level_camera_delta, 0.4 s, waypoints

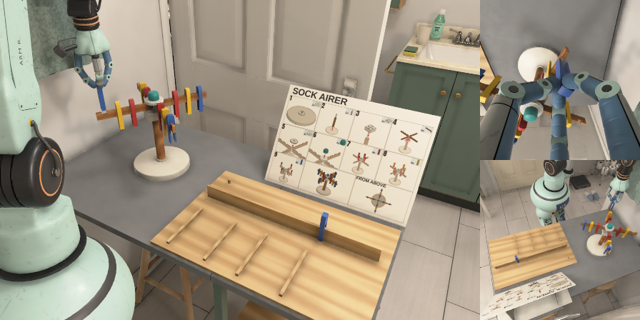R -379 404 987, -3 100 5, -46 -6 88, 6, tips 0 -9 145, 12 5 146, -11 5 146. Base. Camera 1540, 0 55 83, 100 0 0

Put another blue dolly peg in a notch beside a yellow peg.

R501512501500500499494t500503498i484497492m516496492 B500500500
